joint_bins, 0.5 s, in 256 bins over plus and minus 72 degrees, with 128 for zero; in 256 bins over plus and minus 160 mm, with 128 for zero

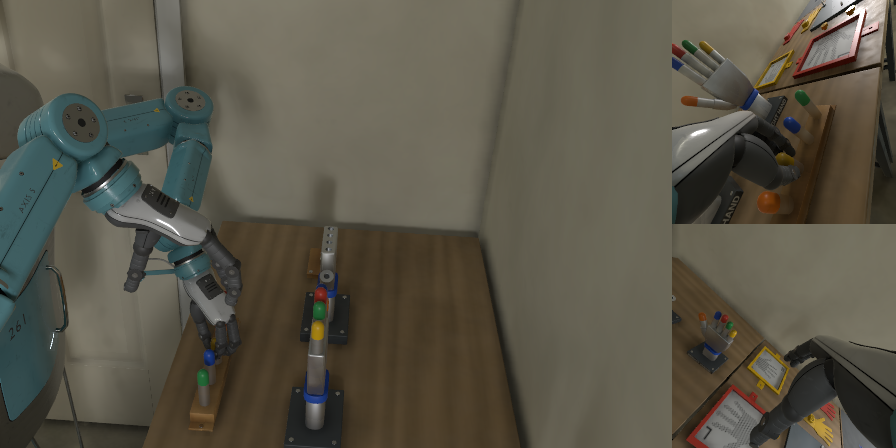R joints 135 45 -75 114 94 -103 70, 437 -174 1209, 0 0 -100, 100 0 0, 96, tips 15 -12 123, 21 106 124, 4 106 125. L joints 102 50 -114 137 37 -55 70, 406 116 859, 1 0 -100, -81 59 0, 14, tips 15 -32 124, 24 -60 125, 6 -62 125. Torso joints 246. Camera 627 -861 1735, -2 85 -53, 100 5 4

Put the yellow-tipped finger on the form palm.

128 128 128 128 128 128 128 255 128 128 128 128 128 128 128 128 128 128 128 128 128 128 128 128 0 129 123 127 128 129 128 128 129 127 128
